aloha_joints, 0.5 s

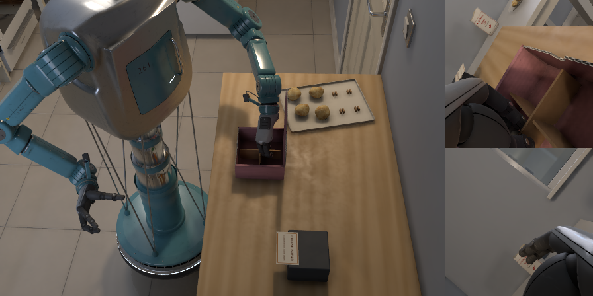R joints -46 29 -16 102 68 73 51, 223 -376 137, 98 12 15, 11 -99 8, 96, tips 15 -12 123, 21 106 124, 4 106 125. L joints 31 35 -54 95 51 -49 -31, 443 120 39, 18 6 -98, -35 94 0, 0, tips 15 -40 125, 21 -54 125, 5 -52 125. Torso joints 440. Base. Camera 987 -801 1309, -41 51 -76, 82 57 -5
[0.545, 0.607, -0.938, 1.660, 0.894, -0.853, -0.543, 0.00, 0.015, -0.040, 0.125, 0.021, -0.054, 0.125, 0.005, -0.052, 0.125, -0.805, 0.504, -0.278, 1.787, 1.187, 1.279, 0.885, 1.00, 0.015, -0.012, 0.123, 0.021, 0.106, 0.124, 0.004, 0.106, 0.125, 0.440, 0.000, 0.000, 0.000]

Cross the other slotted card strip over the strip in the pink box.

[0.544, 0.604, -0.939, 1.652, 0.893, -0.848, -0.546, 0.00, 0.015, -0.038, 0.125, 0.022, -0.055, 0.125, 0.005, -0.053, 0.125, -0.805, 0.504, -0.278, 1.787, 1.187, 1.279, 0.885, 1.00, 0.015, -0.012, 0.123, 0.021, 0.106, 0.124, 0.004, 0.106, 0.125, 0.440, 0.000, 0.000, 0.000]
